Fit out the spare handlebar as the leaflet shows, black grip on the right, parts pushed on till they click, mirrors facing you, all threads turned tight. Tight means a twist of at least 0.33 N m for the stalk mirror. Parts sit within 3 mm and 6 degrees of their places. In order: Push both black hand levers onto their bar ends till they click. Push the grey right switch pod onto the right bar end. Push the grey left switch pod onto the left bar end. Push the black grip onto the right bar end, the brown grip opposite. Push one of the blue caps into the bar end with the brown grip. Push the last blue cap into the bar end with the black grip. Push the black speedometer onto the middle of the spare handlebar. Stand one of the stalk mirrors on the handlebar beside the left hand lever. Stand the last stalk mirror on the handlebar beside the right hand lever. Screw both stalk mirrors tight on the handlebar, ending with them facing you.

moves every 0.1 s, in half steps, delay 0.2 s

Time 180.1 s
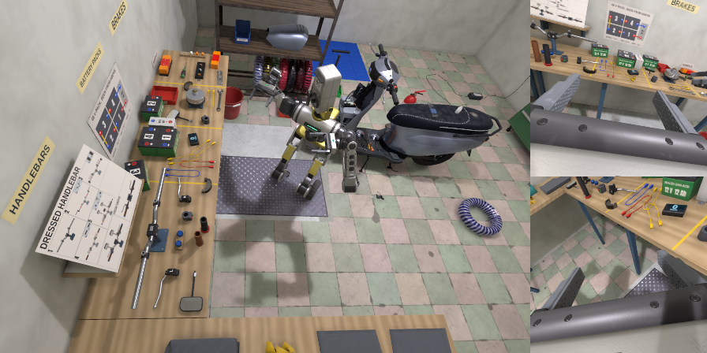C556 R529783569455550426416506555110e554814651 L599767481401510503503499600110e673826453

hold
R500496500 L500498500
R500490500e500490500 L500490500e500490500
R500480500e503480500 L500480500e500480500
R500472500e503472500 L500470500e501470501
R500462500e500464500 L500462500e500462500
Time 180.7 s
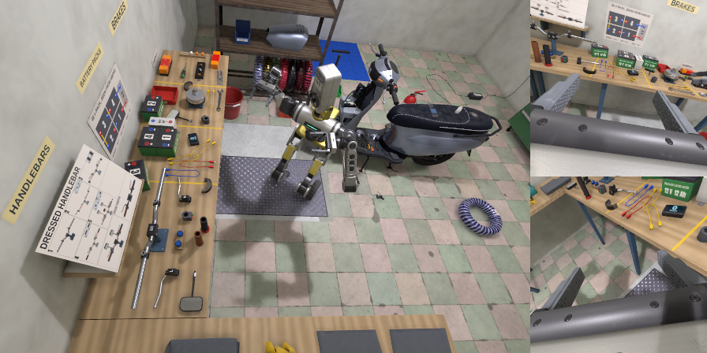C556 R529780569455550426416506555110e554812651 L599765481401510503503499600110e673824453

R500454500e497454500 L500454500e499454499
R500448500e494448500 L500448500e496446496
R500450500e494450500 L500450500e498448496
R500456500e497456500 L500458500e499456499
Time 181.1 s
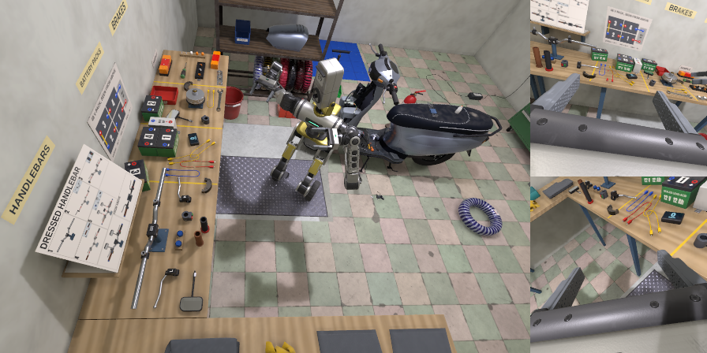C556 R529770569455550426416506555110e553802651 L599754481401510503503499600110e673813453

R500462500e500464500 L500462500e500464500
R500462500e500464500 L500462500e500462500
R500462500e500464500 L500462500e500462500
R500464500e503464500 L500464500e501464501
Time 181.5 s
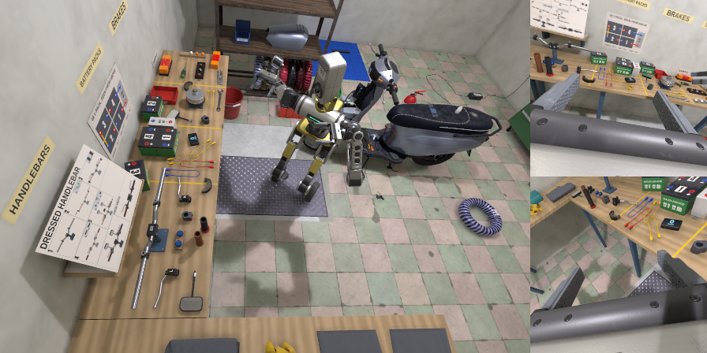C556 R529761569455550426416506555110e552793651 L599745481401510503503499600110e672804452

R500462500e501462501 L500462500e501462501
R500460500e500462500 L500460500e500462500
R500460500e500460500 L500458500e500460500
R500458500e500458500 L500458500e500458500
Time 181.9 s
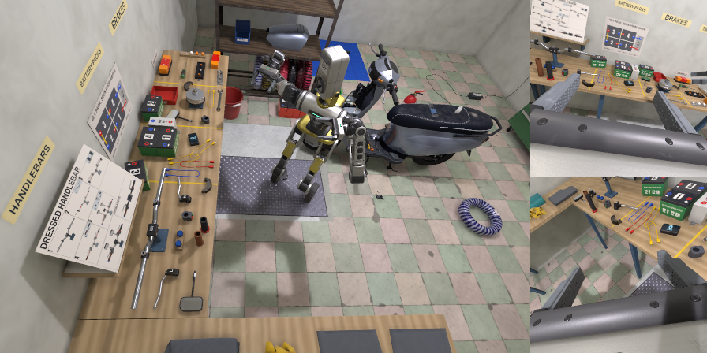C556 R529752569455550426416506555110e553784651 L599737481401510503503499600110e673796452

R500458500e500458500 L500458500e500458500
R500458500e500458500 L500460500e500460500
R500460500e500460500 L500460500e500460500
R500462500e500462500 L500462500e500462500
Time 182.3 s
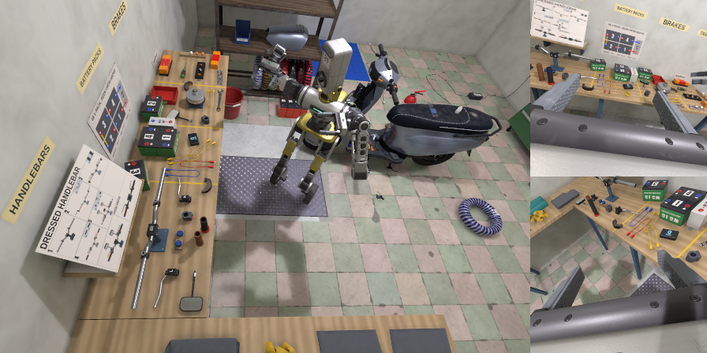C556 R529743569455550426416506555110e553775651 L599727481401510503503499600110e673786452

R500464500e500464500 L500462500e500464500
R500462500e500462500 L500462500e501462501
R500460500e503460500 L500460500e501462501
R500460500e503458500 L500460500e501460501
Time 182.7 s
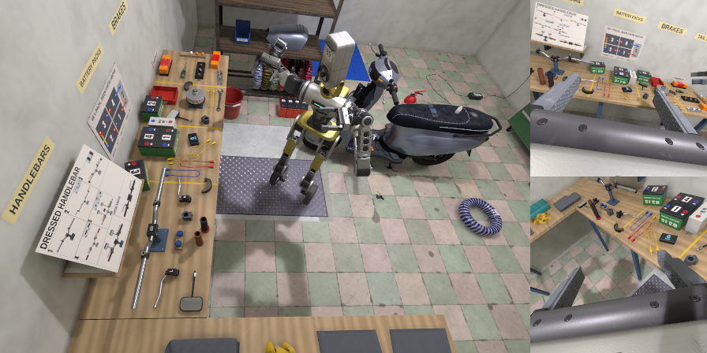C556 R529734569455550426416506555110e552766651 L599719481401510503503499600110e673778452

R500462500e503462500 L500462500e501462501
R500468500e506468500 L500470500e504470504
R500478500e507478501 L500478500e503480506
R501490499 L500488500
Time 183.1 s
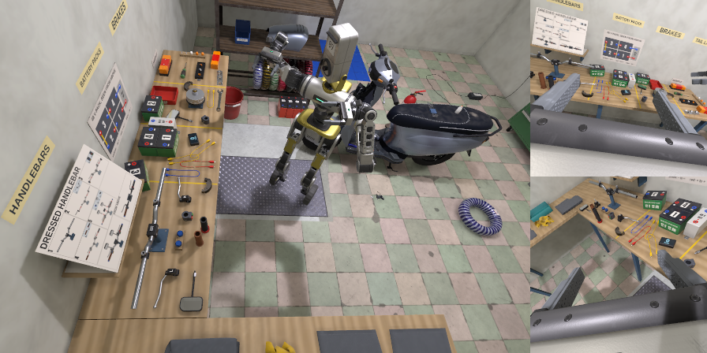C556 R529726569455550426416506555110e553758651 L599711481401510503503499600110e673770453

hold
hold
hold
hold
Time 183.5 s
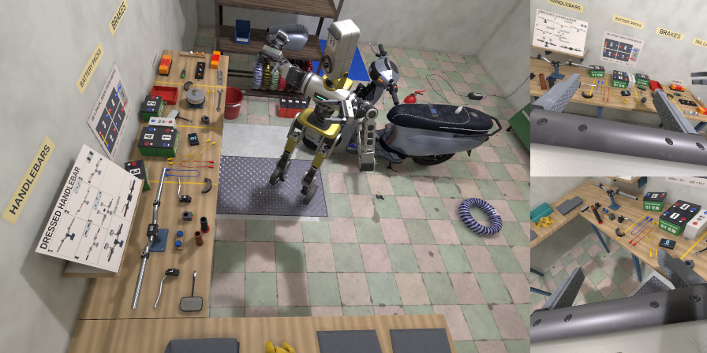C556 R529725569455550426416506555110e554757651 L599709481401510503503499600110e673768453

B501500500
B505500501
B510500502
B516500504
B522500505
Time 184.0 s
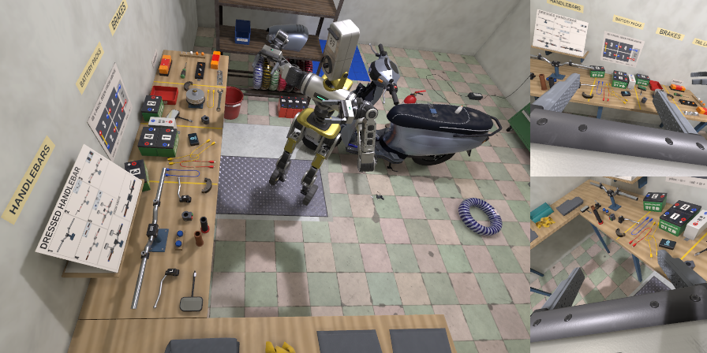C556 R528725567455550426416506554110e552757649 L599709480401510503503499600110e672768451

B527500506
B532500507
B536500508
B541501509
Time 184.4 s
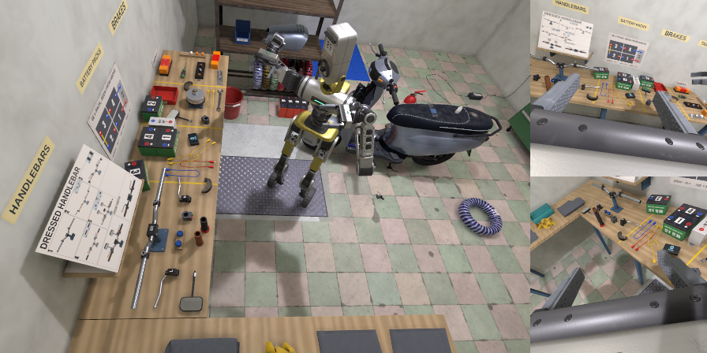C556 R522725555457550425415506553110e544757638 L594709469400510501501499600110e668768443

B546501510
B550500511
B553500511
B557501512
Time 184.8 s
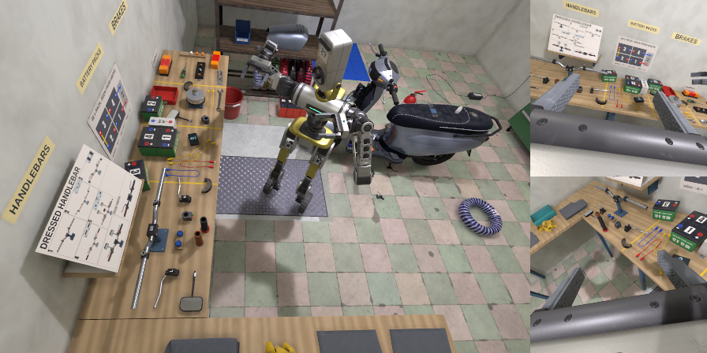C556 R512725535459550424414506550110e532757619 L586709451401510498498499600110e661768427

B560501513
B563501514
B566501515
B568501515
